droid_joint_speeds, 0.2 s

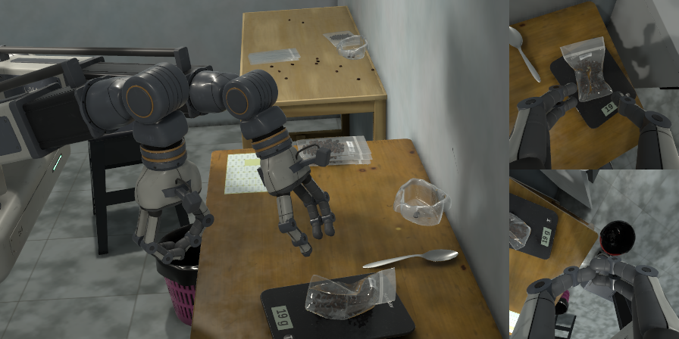R joints 32 108 97 1 -109 114, 468 -427 192, 0 1 -100, -83 -56 -1, 0, tips 0 -6 129, 12 3 130, -12 4 130. L joints -38 97 258 0 -71 102, 666 -310 137, 34 -27 -90, -46 -88 9, 49, tips 0 34 146, 12 -32 146, -12 -33 147. Torso joints 463. Camera 615 -1352 766, -3 90 -44, 100 0 -7

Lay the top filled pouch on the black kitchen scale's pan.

[0.00, 0.00, 0.000, 0.00, 0.00, 0.00, 1.00, 0.000, 0.000, 0.000, 0.000, 0.000, 0.000, 0.000, 0.000, 0.000, 0.00, 0.30, 0.011, 0.01, -0.76, 0.01, 0.61, 0.000, 0.000, 0.000, 0.000, 0.000, 0.000, 0.000, 0.000, 0.000, 0.000]
